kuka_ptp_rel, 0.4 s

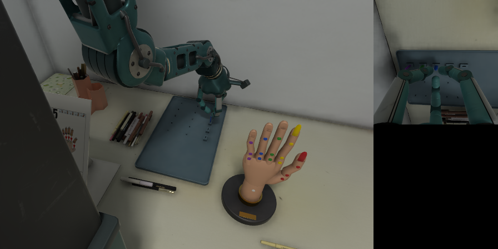R joints 18 6 71 -16 -35 -159, 454 -143 66, 5 -5 -100, -86 50 -7, 14, tips 0 -15 152, 13 8 152, -13 8 152. Torso joints 837. Base. Camera -163 -214 553, 72 19 -67, 28 -96 3

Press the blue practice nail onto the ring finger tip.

PTP_REL {A1 -0.16, A2 1.27, A3 -5.15, A4 -1.94, A5 3.66, A6 2.35}
GRIP(17.5)
SET_thumb({thumb_x 0.0, thumb_y -2.6, thumb_z 0.3})
SET_index({index_x 1.8, index_y 1.5, index_z 0.0})
SET_middle({middle_x -1.8, middle_y 1.2, middle_z 0.9})
